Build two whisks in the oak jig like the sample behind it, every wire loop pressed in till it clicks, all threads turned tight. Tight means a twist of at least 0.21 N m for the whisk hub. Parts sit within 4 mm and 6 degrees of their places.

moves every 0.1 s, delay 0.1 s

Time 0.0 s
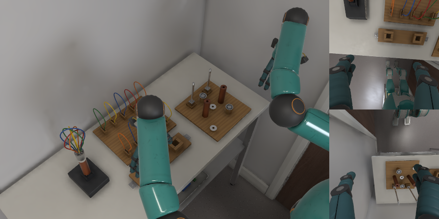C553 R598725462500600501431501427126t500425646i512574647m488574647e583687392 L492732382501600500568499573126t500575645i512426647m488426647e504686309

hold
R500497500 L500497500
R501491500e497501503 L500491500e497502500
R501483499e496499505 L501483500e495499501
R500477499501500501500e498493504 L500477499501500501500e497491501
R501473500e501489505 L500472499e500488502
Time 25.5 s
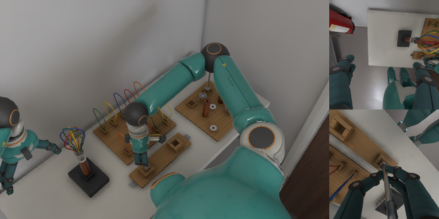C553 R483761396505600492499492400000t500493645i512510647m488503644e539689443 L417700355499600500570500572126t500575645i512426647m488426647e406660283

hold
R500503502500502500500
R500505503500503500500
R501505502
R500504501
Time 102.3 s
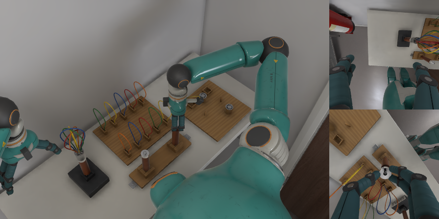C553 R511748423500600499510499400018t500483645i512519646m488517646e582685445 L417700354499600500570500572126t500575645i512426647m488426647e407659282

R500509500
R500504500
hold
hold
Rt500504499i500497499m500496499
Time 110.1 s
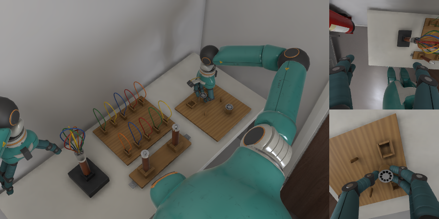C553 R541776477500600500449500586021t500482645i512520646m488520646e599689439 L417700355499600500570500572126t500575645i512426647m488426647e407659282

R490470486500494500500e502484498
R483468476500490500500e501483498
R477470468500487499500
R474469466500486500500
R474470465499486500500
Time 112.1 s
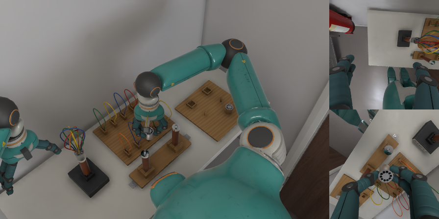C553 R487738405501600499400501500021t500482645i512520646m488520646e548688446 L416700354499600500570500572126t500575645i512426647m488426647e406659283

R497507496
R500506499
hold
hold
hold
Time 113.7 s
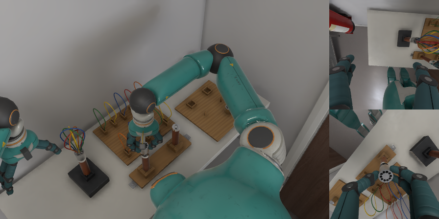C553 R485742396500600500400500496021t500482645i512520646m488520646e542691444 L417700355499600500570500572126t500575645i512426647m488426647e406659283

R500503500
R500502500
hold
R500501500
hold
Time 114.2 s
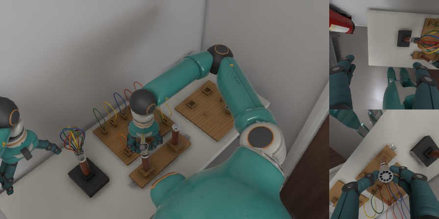C553 R485743396500600500400500496021t500482645i512520646m488520646e542691444 L417700355499600500570500572126t500575645i512426647m488426647e406659283

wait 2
R499501500
R499502500
R498503500
R498502500500502500500
R499502500500510500500
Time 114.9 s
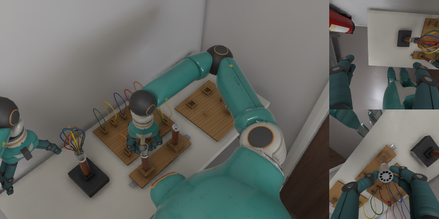C553 R484744396500600500400500496021t500482645i512520646m488520646e541692444 L417700355499600500570500572126t500575645i512426647m488426647e406659283

R499502500500521500500
R500502500499535500500
R500502500499546500500e501497500
R500502500499551499500
R500502500499552500500
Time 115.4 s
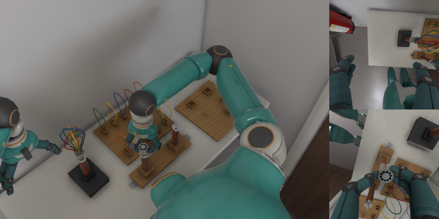C553 R484744396500600500414500551021t500482645i512520646m488520646e541691444 L417700354499600500570500572126t500575645i512426647m488426647e407659283

R500502501499552500500
R500502501499552500500
R500502501499553500500
R500502500500553499500e500496500
R501502500500552499500
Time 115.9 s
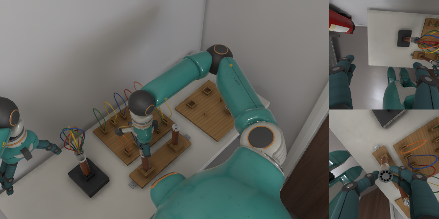C553 R484744396500600499494501600021t500482645i512520646m488520646e541690444 L417700354499600500570500572126t500575645i512426647m488426647e407659283

R501502500499552500500
R500502501499553500500
R500502501499553500500
R500502500499553500500
R501502500499553500500
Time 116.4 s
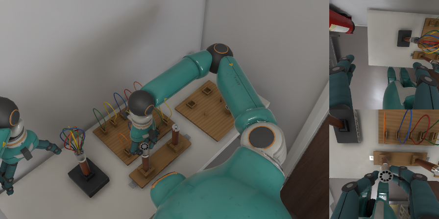C553 R484744396500600500578500562021t500482645i512520646m488520646e542690444 L417700355499600500570500572126t500575645i512426647m488426647e407659283

R501502500499552500500e500496500
R500502500499553500500
R500502500499553499500
R501501500499553499500
R501501500500552500500
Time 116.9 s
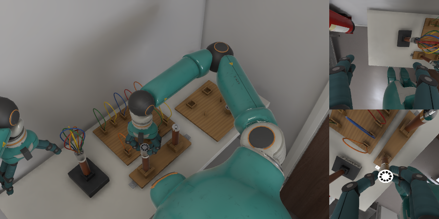C553 R484744396500600499596500470021t500482645i512520646m488520646e541688444 L417700355499600500570500572126t500575645i512426647m488426647e407659283

R501502500500552500500
R500502500499553500500
R500501500499552500500e501496500
R500501500499553500500
R500502500499551500500
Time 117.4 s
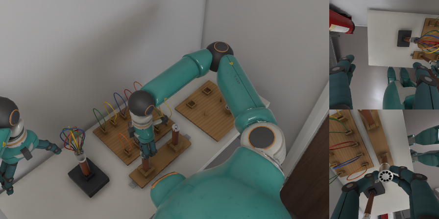C553 R484744396500600500530500405021t500482645i512520646m488520646e542687444 L417700355499600500570500572126t500575645i512426647m488426647e407659283

R500502500499545500500
R501501500499538500500
R501501500500527500500
R500502499500516500500
R500502499500508500500
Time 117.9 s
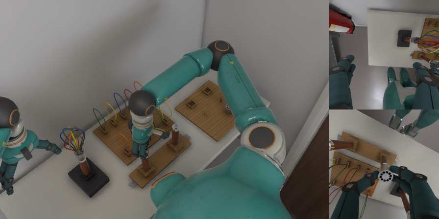C553 R484744396500600500463500407021t500482645i512520646m488520646e542687444 L417700355499600500570500572126t500575645i512426647m488426647e407659283

hold
R500501500
hold
R500502500t500511496i500491497m500491497
Rt500504499i500497499m500497499
Rt500499500i500501500m500501500
Rt500498500i500502500m500502500
Rt500497500i500503500m500503500
Rt500496500i500504500m500504500
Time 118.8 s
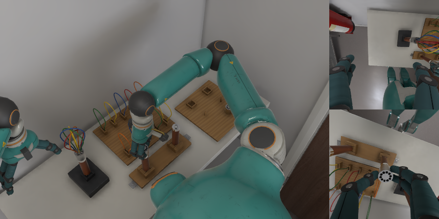C553 R484744396500600500459500409025t500479645i512522646m488522646e542687444 L417700355499600500570500572126t500575645i512426647m488426647e407659283

Rt500492500i500506500m500506500
Rt500494500i500504500m500503500
hold
hold
R500500500500498499500
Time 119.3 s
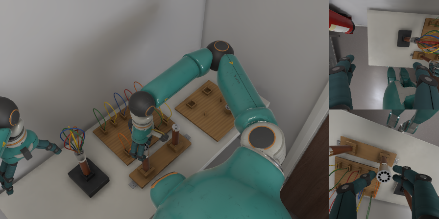C553 R484744396500600500459500409038t500472645i512527646m488527646e542687444 L417700355499600500570500572126t500575645i512426647m488426647e407659283

R500500500500487500500
R500500500500474500500
R500500500500460500500
R500500500501451500500e500499500
R500500500501447500500
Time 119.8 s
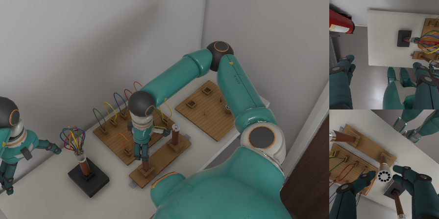C553 R484744396500600499503499400038t500472645i512527646m488527646e542688444 L417700355499600500570500572126t500575645i512426647m488426647e407659283

R500499500501446500500
R500500500500447500500
R500500500501447500500
R500500500501446500500
R500500500501446500500
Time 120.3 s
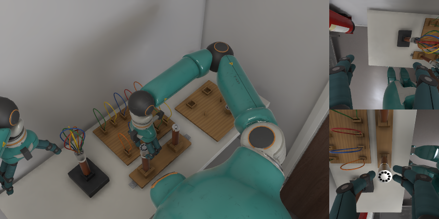C553 R484744396500600500586500449038t500472645i512527646m488527646e541689444 L417700355499600500570500572126t500575645i512426647m488426647e407659283

R500500500500446500500
R500500500500446500500e501499500
R500500500501447500500
R500500500501447501500
R500501500500446500500
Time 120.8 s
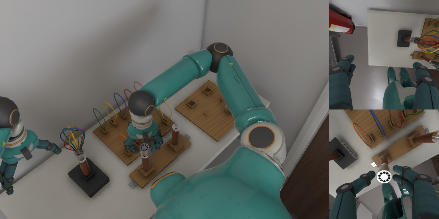C553 R484744396500600500590500544038t500472645i512527646m488527646e542689444 L417700355499600500570500572126t500575645i512426647m488426647e407659282

R500500500501446500500
R500500500501446500500
R500500500501446500500
R500500500500447500500
R500500500500446500500
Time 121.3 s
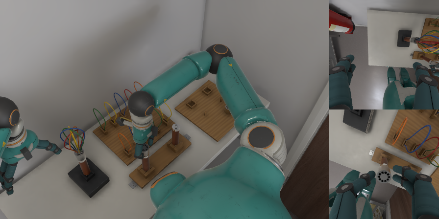C553 R484744396500600500500500600038t500472645i512527646m488527646e541691444 L417700355499600500570500572126t500575645i512426647m488426647e407659282

R500500500500447500500e500498501
R500500500501446500500
R500500500501447501500
R500499500501446501500
R500500500501446500500
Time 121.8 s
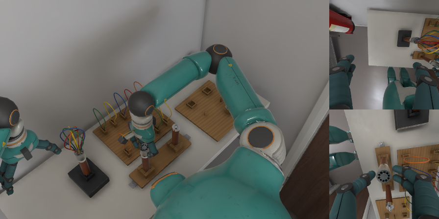C553 R484744396500600500416500554038t500472645i512527646m488527646e541691444 L417700355499600500570500572126t500575645i512426647m488426647e406659283

R500500500500447499500
R500500500500453500500
R500500500501461500500
R500500500501472500500
R499500500500483500500
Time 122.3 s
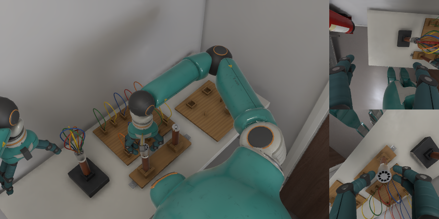C553 R484744396500600500402500482038t500472645i512527646m488527646e541692444 L417700355499600500570500572126t500575645i512426647m488426647e406659283

R500500501500492500500
hold
R500500500
R500500500500500500500
R500500500
Rt500504500i500497500m500497500
Rt500505500i500496500m500496500
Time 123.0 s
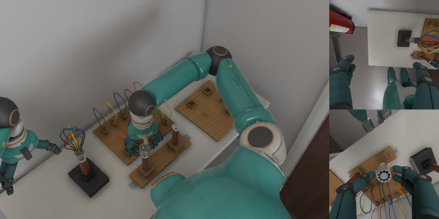C553 R484744396500600500404500472037t500473645i512527646m488526646e541692444 L417700355499600500570500572126t500575645i512426647m488426647e406659283

Rt500505500
Rt500505500i500496500m500496500
Rt500505500i500496501m500496501
Rt500505500m500496501
Rt500499500i500501500m500495500
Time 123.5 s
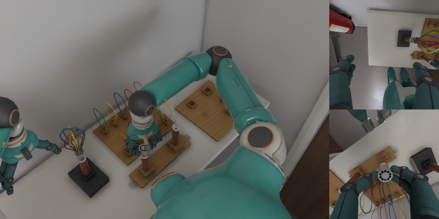C553 R484744396500600500404500472025t500479646i512522647m488520647e541692444 L417700355499600500570500572126t500575645i512426647m488426647e406659283

Rt500501499i500499499m500499499
Rt500508497i500494498m500495498
Rt500514495i500490497m500492497
R500500500500502500500t500511497i500492498m500493498
R500500500500513500500t500511496i500491497m500492497
R500500500499527500500t500511496m500491497e501496500
R500500500499540500500i500490497
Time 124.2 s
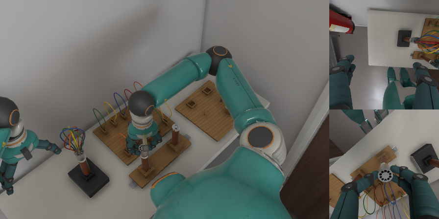C553 R484744396500600500400500491022t500481645i512521646m488519646e541692444 L417700355499600500570500572126t500575645i512426647m488426647e406659283

R500500500500549500500t500512496
R500500499500552500500
R499500500499553500500
R499500500499554500500
R500500500499554500500i500489497
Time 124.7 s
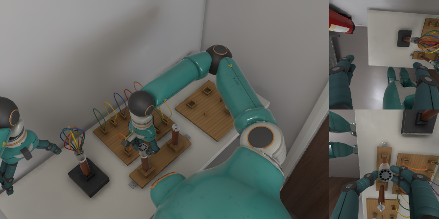C553 R484744396500600500435500576022t500481645i512521646m488519646e541691444 L417700355499600500570500572126t500575645i512426647m488426647e406659283

R500500500499554500500e501496500
R500500500499554500500t500513495m500491497
R500500500500553500500
R500500500500553500500
R500500500499553500500t500514494i500488496m500490497
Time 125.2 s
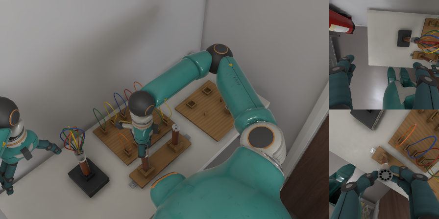C553 R484744396500600500529500596022t500481645i512521646m488519646e541690444 L417700355499600500570500572126t500575645i512426647m488426647e406659283

R500500500499554500500
R500500500499554500500t500514495e500496500
R500500500499554500500t500515494i500487496m500489497
R500500500499554500500
R500500500499554500500m500490497
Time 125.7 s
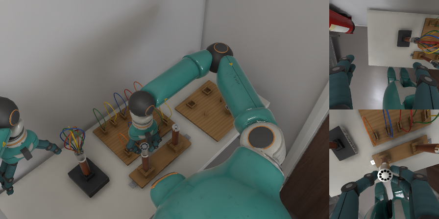C553 R484744396500600500596500527021t500481645i512521646m488518646e542689444 L417700355499600500570500572126t500575645i512426647m488426647e406659283

R500500500499554499500
R500500500499554499500
R500500500500554500500e501495499
R500500500500553500500
R500500500499554500500
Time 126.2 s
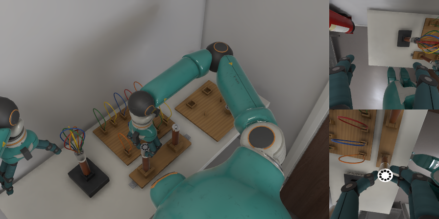C553 R484744396500600500567500426021t500481645i512521646m488518646e542688444 L417700354499600500570500572126t500575645i512426647m488426647e407659282

R500500500499554500500
R500500500500553500500
R500500500500552500500
R500500500499548500500
R500500500499541500500e501495501
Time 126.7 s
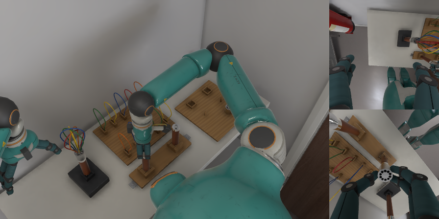C553 R484744396500600500488500401021t500481645i512521646m488518646e542688444 L417700355499600500570500572126t500575645i512426647m488426647e407659282

R500500500500529500500
R500500500500517500500
R500500500500508500500
hold
hold
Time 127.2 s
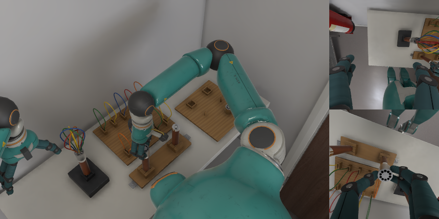C553 R484744396500600500459500409022t500481645i512521646m488518646e542686444 L417700355499600500570500572126t500575645i512426647m488426647e407659283

Rt500512496i500490497m500493498
Rt500504499i500497499m500497499
Rt500499500i500501500m500501500
Rt500498500i500502500m500502500
Rt500497500i500503500m500503500
Rt500496500i500504500m500504500
Rt500494500i500505500m500506500
Ri500502500
Ri500501500
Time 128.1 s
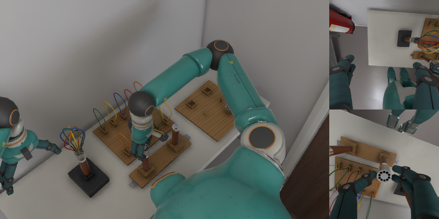C553 R484744396500600500459500409036t500473646i512527646m488525646e542686444 L417700355499600500570500572126t500575645i512426647m488426647e407659283

hold
R500500500500498500500m500501500
R500500500500487500500
R500500500500473500500
R500500500500460500500
R500500500501452500500
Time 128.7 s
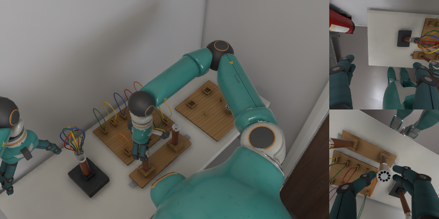C553 R484744396500600499486499401038t500472645i512527646m488527646e542687444 L417700355499600500570500572126t500575645i512426647m488426647e407659283

R500500500501448500500
R500500500501446500500
R500500500500446500500
R500500500500447500500
R500500500501446501500e501499500
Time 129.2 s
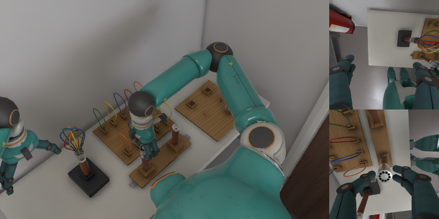C553 R484744396501600499574499433038t500472645i512527646m488527646e541689444 L417700355499600500570500572126t500575645i512426647m488426647e407659283

R500500500501447501500
R500500500501447500500
R500500500501446500500
R500500500501446500500
R500500500500447500500
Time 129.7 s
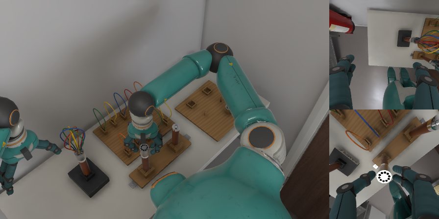C553 R484744396500600500597500526038t500472645i512527646m488527646e541689444 L417700355499600500570500572126t500575645i512426647m488426647e407659283

R500500500500446500500
R500500500501446500500
R500500500501446500500e500499500
R500500500501447500500
R500500500500447501500
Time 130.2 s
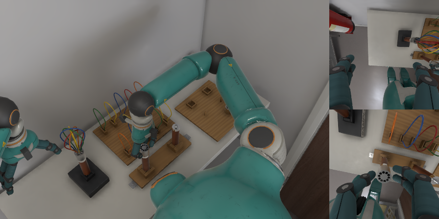C553 R484744396500600500530500595038t500472645i512527646m488527646e541690444 L417700355499600500570500572126t500575645i512426647m488426647e407659282

R500500500500446500500
R500500501501446500500
R500500500501447500500
R500500499501446500500
R500500500500446500500
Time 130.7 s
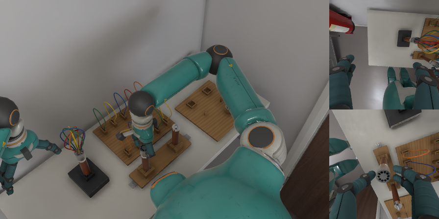C553 R484744396500600500436500577038t500472645i512527646m488527646e541692444 L417700355499600500570500572126t500575645i512426647m488426647e407659283

R500500500500447500500e501498500
R500500500501448500500
R500500500501452500500
R500500500500460500500
R500500500500472500500
